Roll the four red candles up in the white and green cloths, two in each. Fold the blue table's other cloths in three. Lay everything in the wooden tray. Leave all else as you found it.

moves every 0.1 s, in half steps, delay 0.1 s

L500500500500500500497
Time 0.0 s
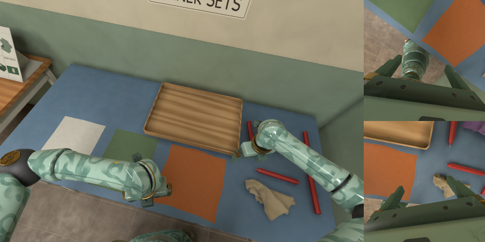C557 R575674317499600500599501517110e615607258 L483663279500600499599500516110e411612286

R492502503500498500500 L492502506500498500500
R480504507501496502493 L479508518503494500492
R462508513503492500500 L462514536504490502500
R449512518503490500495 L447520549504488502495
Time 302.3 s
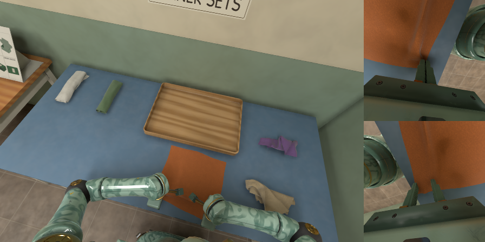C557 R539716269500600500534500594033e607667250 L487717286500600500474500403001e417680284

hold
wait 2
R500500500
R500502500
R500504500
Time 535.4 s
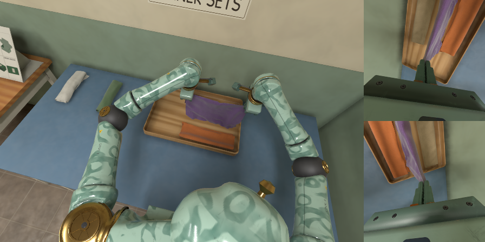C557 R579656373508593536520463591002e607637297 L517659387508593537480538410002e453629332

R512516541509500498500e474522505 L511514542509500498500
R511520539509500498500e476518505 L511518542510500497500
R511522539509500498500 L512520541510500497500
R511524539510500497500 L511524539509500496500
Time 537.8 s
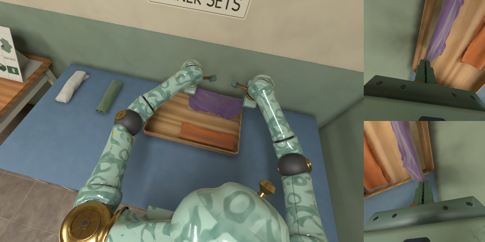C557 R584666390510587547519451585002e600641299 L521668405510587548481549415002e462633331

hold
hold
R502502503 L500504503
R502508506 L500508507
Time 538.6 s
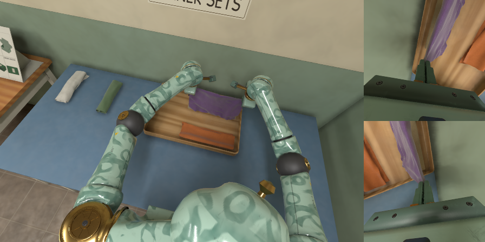C557 R585669393510587547519452585002e598641300 L522672407510587547481548415002e465634331

R499518496498500501500 L499516496497498500500
R497516490497500500500 L499516488497500500500
R497514485496500501500 L497516482496500501500
R496514481496500501500 L495516479496500501500
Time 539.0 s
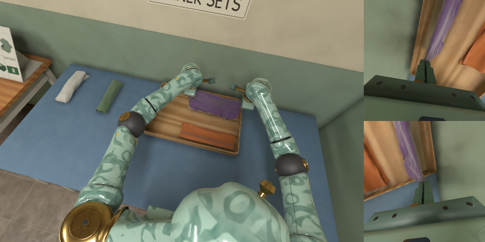C557 R584673392510588546519453586002e598643299 L522676406510588546482547414002e464636331

R497514480494500502500 L495514479494500502500
R497514480493500500500 L496514481494500502500
R496514481493500500500 L497516482491500502500
R493516480494500502500 L496516481491500502500
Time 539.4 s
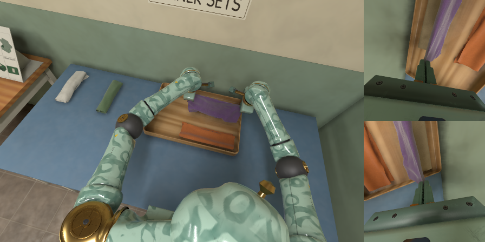C557 R584677388510590542519457588002e600646298 L521679402509590542481543412002e462638331

R496516481492500503500 L496514481494500502500
R497514480491500502500 L496514481494500502500
R496512481493500500500 L496514481493500500500
R496514481494500502500 L496514481493500500500
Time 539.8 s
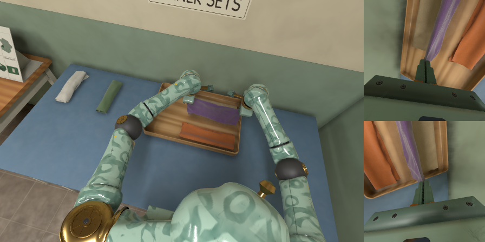C557 R583680384508592537520462590002e600647297 L520682399508592538481539410002e461639330

R497512485494500502500 L497512485494500502500
R499506488496500501500 L497508490
R498502494 L500502493497500500500
L499500496
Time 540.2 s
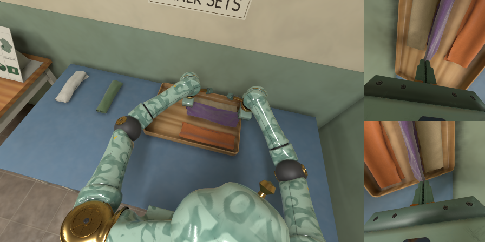C557 R582682381508594534520466592002e600649296 L519685396507594534480535408002e461641330

hold
hold
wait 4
R499502496498500501500 L499502496498502501500
R498506491497500500500 L497506492497502502500
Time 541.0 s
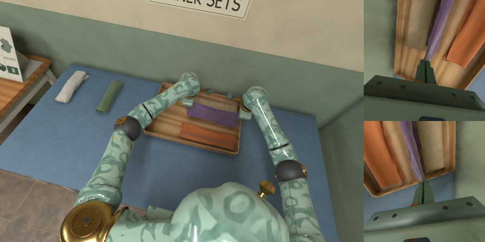C557 R582683381507594533520466592002e600649296 L519685395508594533480534408002e460641330

R498510487496500501500 L497510490496500501500
R497512485494500502500 L497512485494500502500
R497514485491500502500 L497514485492500503500
R497516485491500502500 L497516485492500503500
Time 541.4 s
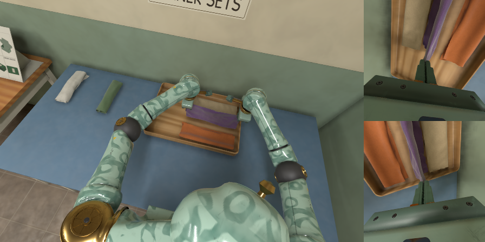C557 R581686378506596529521471593002e600650296 L518688392506596529479529407002e460642330

R498516484493500500500 L497516485491500502500
R498514484494500502500 L497516485493500500500
R497514485492500503500 L497514485494500502500
R497516485491500502500 L497514485492500503500
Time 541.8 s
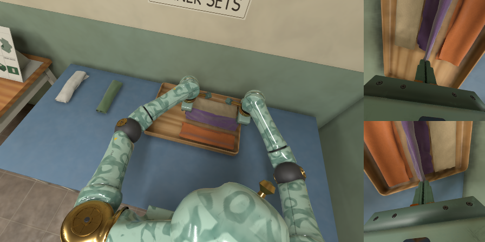C557 R581689375505597523521476595002e600652295 L518692389505597524479524405002e460643329

R497516485491500502500 L497516485491500502500
R497516485491500502500 L497516485491500502500
R497516485491500502500 L496516488491500502500
R498514487491500502500 L498516487491500502500
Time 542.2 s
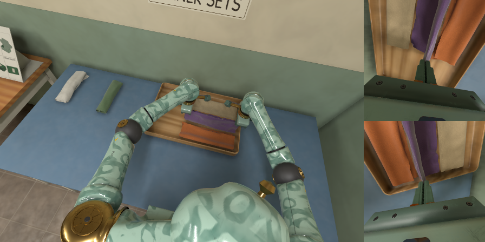C557 R580693372504598517521482596002e599653295 L517695387503598517479517404002e461644329

R497512490494500502500 L499512488494500502500
R497508492496500501500 L498508491496500501500
R498504494 L499504496
hold
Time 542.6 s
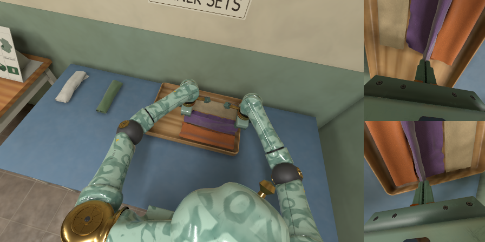C557 R580695371503599514521486597002e599653295 L517698385503599514479514403002e462645329

hold
hold
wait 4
R501500504503500500500 L501498504503500500500
R503500510504500499500 L503500510504500499500
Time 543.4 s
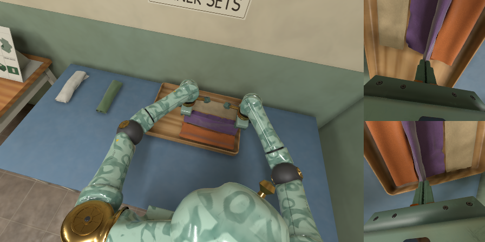C557 R580695371503599513521486597002e599653295 L517698385503599514479514403002e462645329

R505502516508500497500 L503502515507500500500
R504504519510498497500 L503504518509500498500
R503508518509498498500 L501506519510502497500
R505510516509500498500 L503508518509500498500
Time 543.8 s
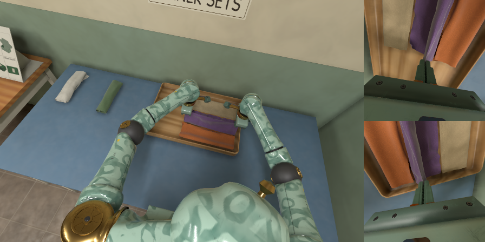C557 R581696374504598519521480596002e598653295 L518699389504598519479519404002e463645328

R503512518509500498500 L503512518509500498500
R503516515507500500500 L505516516508500497500
R502518513507500500500 L503518515508500497500
R502518513508500497500 L503516515507500500500
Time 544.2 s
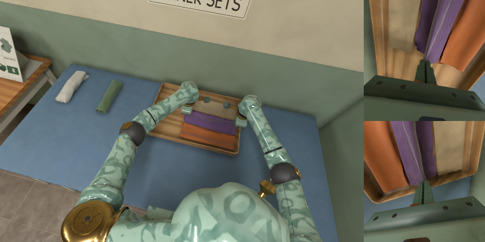C557 R582700378505597525520475595002e597654295 L518702393505597524479525406002e464647328

R502518513508500497500 L502518513507500500500
R504518512507500500500 L502518513509500498500
R504518512507500500500 L502518513508500497500
R502516513506500498500 L503516515506500498500
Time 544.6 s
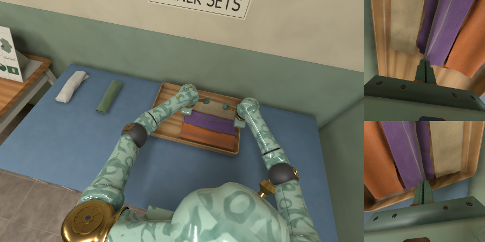C557 R582704381506595530520470593002e596655295 L519706396506595530479530407002e466648327

R502516513506500498500 L502516513507500500500
R502516513507500500500 L502516513507500500500
R503518510509500498500 L504516512506500498500
R503518510509500498500 L504516512508500497500
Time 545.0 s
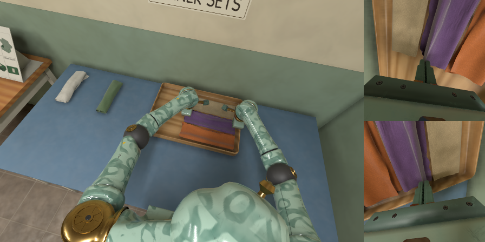C557 R583708384507594534520465592002e595656295 L520710399507594534479535409002e468649326

R504518512506500498500 L501518512509500498500
R501516512506500498500 L501516512507500500500
R500512510506500498500 L502512509504500499500
R502508506504500499500 L502508506504500499500
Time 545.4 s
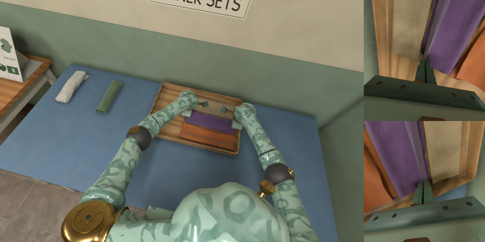C557 R583712387509592539519461590002e593657295 L520714401508592538479539410002e470651326

R501504502 L501504504
hold
hold
hold
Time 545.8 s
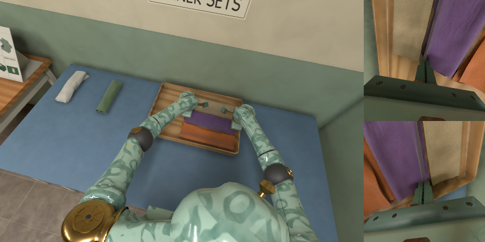C557 R584713388509591540519459589002e593657295 L520715402508591540480541411002e471651325

R498498501503500500507 L500500500502500499510
R498500504503502500513 L501500502502498499513
R499500506504502499500 L502500503503498498500
R500500507506500498500 L502500506506500498500
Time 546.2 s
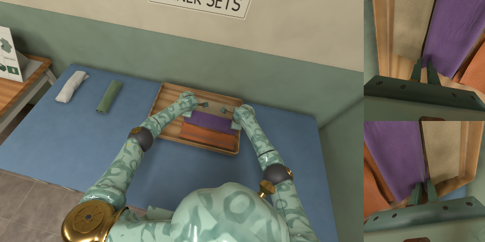C557 R584713388509591541520458589015e593657295 L521715403509591541481542411015e471651325

R503500508506500498500 L500500507506500498500
R503500508507500500504 L502500509506500498504
R502500509507500500500 L502500509509500498500
R502502509506500498500 L503500508509500498500
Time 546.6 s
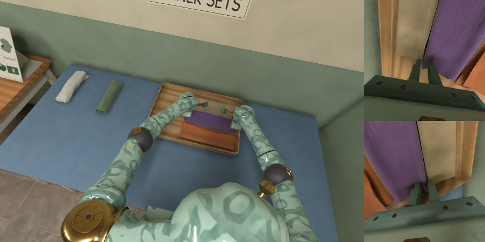C557 R584712390510588546519453586019e593657295 L521715405510588546481547414019e470652325

R502502509506500498500 L502498509506500498500
R502502509507500500500 L502498509504500499500
R502502506506500498500 L502498506504500499500
R502502503504500499500 L501498504504500499500
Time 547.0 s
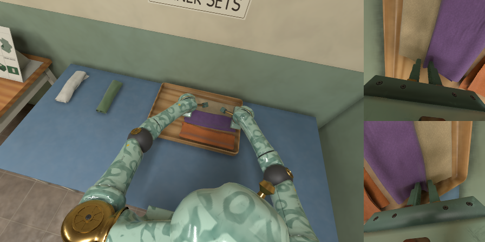C557 R584712392511586550519449584019e593658295 L522715406511586549482550416019e470652325

R501502502
hold
hold
hold
R502494503500500500503 L501490504500500500503
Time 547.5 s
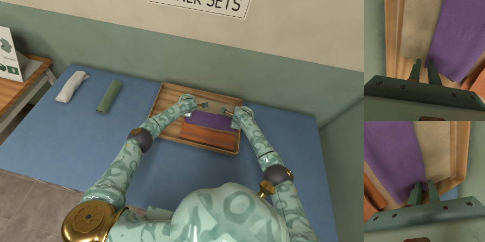C557 R584712393511586551519448584019e594658295 L521715407511586550482551416019e470652325

R502484506499500498504 L503478508500500500504
R501472504497500500500 L502464506
R500460503496500501500 L501454502497500500500
R499454498496500501500 L498450497494500502500
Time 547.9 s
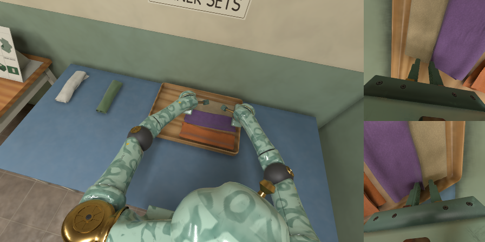C557 R585708394511586549519450584023e593656296 L522710408511586550482551416023e470650326

R498454494496500501504 L500452493494500502504
R497452490494500502500 L497452490494500502500
R495450486494500502500 L497452485493500500500
R493450483493500500500 L496452481493500500500
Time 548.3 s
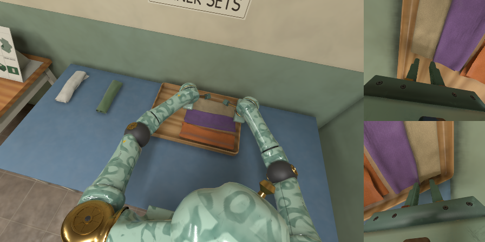C557 R584697392510589545519453586027e595652297 L521698406510589545481546413027e467646328

R492452479493500500503 L495454476494500502503
R492460479494500502500 L495462476494500502500e480484507
R493470483 L496472481
R496482491 L499484488
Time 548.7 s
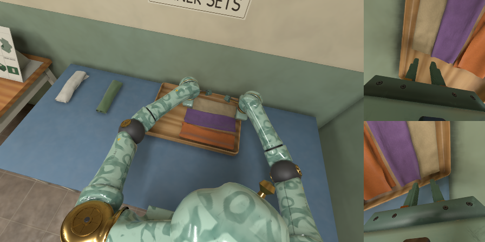C557 R582688388509590542519457588030e598651297 L521690402509590542481543412030e463643329

L498496494498500501500
hold
hold
R502506499500500500497
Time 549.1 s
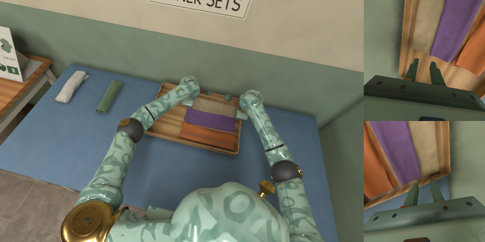C557 R582688387509590542519457588030e598651297 L520690401509591541481542411030e463643329

R502512499500500500496
R503520498497500500496
R503526498
R503528498500500500496
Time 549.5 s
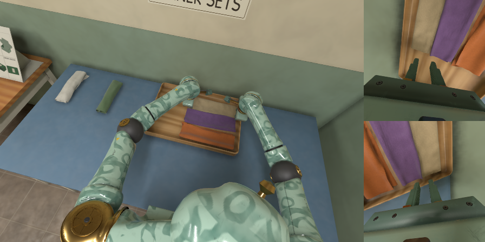C557 R583692387509591541519458589023e597652296 L520690401509591541481542411030e463643329

R504528499
R504528499500500500496
R503528500
R503528500500500500496
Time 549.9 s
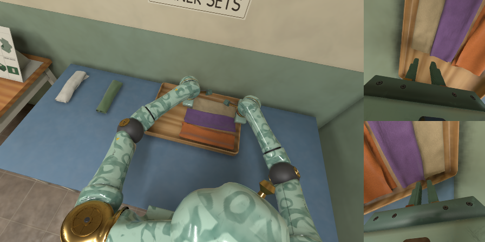C557 R584698388509591541519458589015e597654295 L520690401509591541481542411030e463643329

R502528499
R500528500500500500497
R500528500
R500530500500500500497
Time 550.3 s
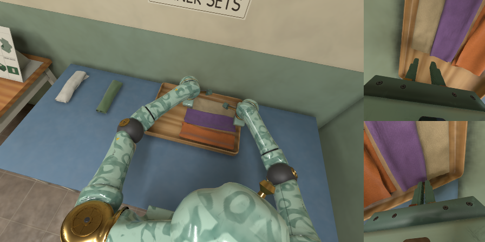C557 R584705388509591540520459589005e595656295 L520690401509591541481542411030e463643329

R500530500
R501528502
R502524506503500500500
R502518513506500498500
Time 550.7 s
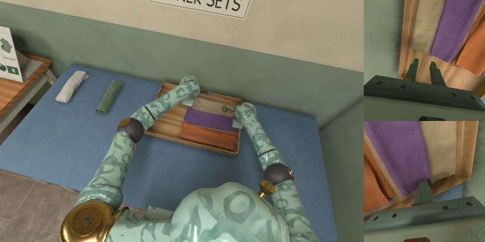C557 R585711389509591541520458589000e593657295 L520690401509591541481542411030e463643329

R503512520510500497500
R504506522509500498500
R505502516506500498500
R502498509504500499500
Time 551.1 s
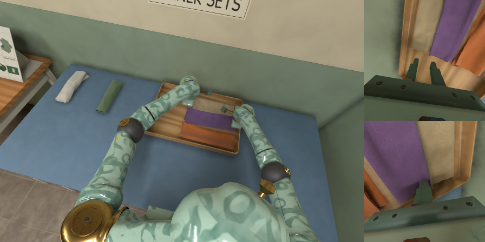C557 R585713393510588546519453586000e590655297 L520690401509591541481542411030e463643329

hold
hold
R500482500
R501464502501500502507 L500498500499500498505
